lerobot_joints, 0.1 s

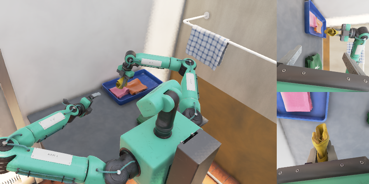R joints 110 48 -100 96 -72 80 -55, 628 -236 215, 10 22 -97, -97 -18 -14, 20. L joints 122 51 -123 126 -18 2 -169, 529 46 258, 33 -89 -31, -19 -39 90, 110. Torso joints 538. Base. Camera -314 552 1100, 55 -57 -61, -66 -74 9
{"right_j1.pos": 110.3, "right_j2.pos": 48.3, "right_j3.pos": -100.4, "right_j4.pos": 95.7, "right_j5.pos": -71.9, "right_j6.pos": 80.3, "right_j7.pos": -55.2, "right_grip.pos": 18, "left_j1.pos": 121.8, "left_j2.pos": 51.2, "left_j3.pos": -123.0, "left_j4.pos": 125.8, "left_j5.pos": -17.8, "left_j6.pos": 2.3, "left_j7.pos": -169.3, "left_grip.pos": 100, "t1.pos": 537.7, "forward.pos": 0.0, "left.pos": 0.0, "turn_left.pos": 0.0}

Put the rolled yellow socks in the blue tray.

{"right_j1.pos": 110.3, "right_j2.pos": 51.1, "right_j3.pos": -101.0, "right_j4.pos": 94.3, "right_j5.pos": -74.0, "right_j6.pos": 80.2, "right_j7.pos": -57.8, "right_grip.pos": 17, "left_j1.pos": 121.0, "left_j2.pos": 53.0, "left_j3.pos": -121.9, "left_j4.pos": 126.2, "left_j5.pos": -28.0, "left_j6.pos": 3.7, "left_j7.pos": -158.6, "left_grip.pos": 100, "t1.pos": 537.2, "forward.pos": 0.1, "left.pos": 0.1, "turn_left.pos": 0.0}
